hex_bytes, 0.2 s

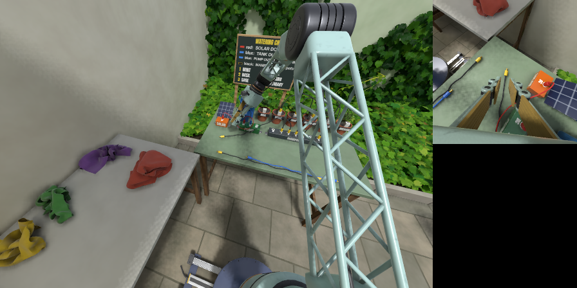R 128 634 820, -47 87 -11, -21 1 98, 26. Base. Camera 781, 0 73 69, 100 0 0

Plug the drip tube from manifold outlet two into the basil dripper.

7E580889080580981BDAA800800800
